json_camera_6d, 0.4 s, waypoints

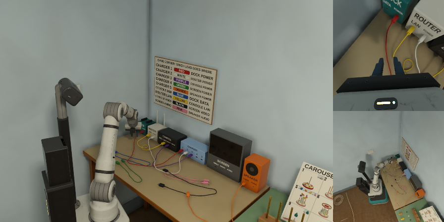R -229 171 2021, 0 68 74, 100 4 -3, 28. Base. Camera 970, 3 -93 -36
{"arm": {"position": [-0.229, 0.171, 2.021], "rotation": [0.050, -0.736, 0.675, 0.999, 0.038, -0.033], "gripper": 0.028}, "base": [0.000, 0.000, 0.000]}

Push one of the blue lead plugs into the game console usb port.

{"arm": {"position": [-0.277, 0.192, 1.967], "rotation": [-0.407, -0.712, 0.572, 0.885, -0.153, 0.440], "gripper": 0.028}, "base": [0.000, 0.000, 0.000]}
